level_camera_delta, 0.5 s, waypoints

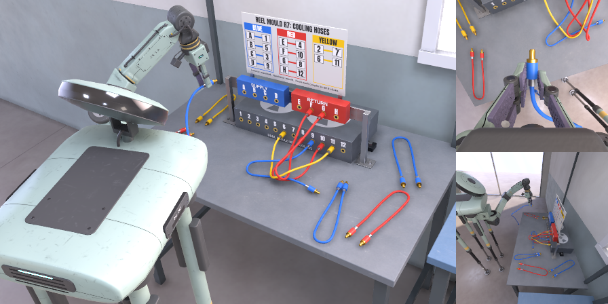R -166 823 1502, 18 98 12, 57 0 -82, 16. Base. Camera 1210, -7 60 80, 99 11 0

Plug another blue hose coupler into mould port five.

R507493500499462500484 B500500500
